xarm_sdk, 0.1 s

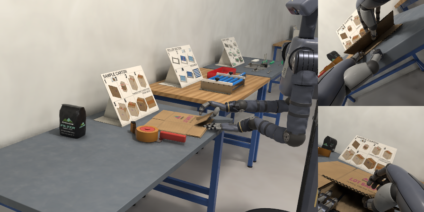R 507 -161 824, 64 29 -71, 76 -10 64, 27, tips 15 24 124, 21 66 125, 4 66 125, -12 66 122, -27 68 109. L 404 -71 727, 44 -6 -90, -89 12 -44, 54, tips 70 -79 65, 27 -143 97, 4 -154 102, -18 -145 98, -38 -123 85. Base. Camera 373 1938 1446, 18 -95 -27, -98 -20 7
right.set_servo_cartesian([506.9, -160.7, 824.0, 138.0, -16.7, 96.8])
right.set_gripper_position(242)
right.move_thumb(15.2, 23.5, 124.4)
right.move_index(20.9, 65.8, 125.4)
right.move_middle(4.1, 66.0, 125.1)
right.move_ring(-12.4, 66.3, 121.8)
right.move_little(-27.4, 68.0, 109.1)
left.set_servo_cartesian([404.3, -70.6, 727.2, -153.7, 0.0, -97.6])
left.set_gripper_position(480)
left.move_thumb(70.0, -79.2, 64.9)
left.move_index(26.5, -142.8, 97.3)
left.move_middle(4.0, -154.1, 101.6)
left.move_ring(-17.6, -144.5, 97.5)
left.move_little(-38.5, -123.1, 84.7)
base.move(0.0, 0.0, 0.0)

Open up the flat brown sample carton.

right.set_servo_cartesian([507.1, -160.6, 824.1, 138.0, -16.7, 96.8])
right.set_gripper_position(218)
right.move_thumb(15.2, 22.2, 124.3)
right.move_index(20.9, 60.8, 125.4)
right.move_middle(4.1, 61.5, 125.1)
right.move_ring(-12.4, 61.4, 121.8)
right.move_little(-27.4, 63.1, 109.1)
left.set_servo_cartesian([403.8, -70.3, 725.3, -154.2, -0.1, -97.6])
left.set_gripper_position(467)
left.move_thumb(69.9, -78.9, 65.7)
left.move_index(25.6, -138.7, 102.6)
left.move_middle(4.1, -156.4, 98.0)
left.move_ring(-16.9, -143.1, 99.0)
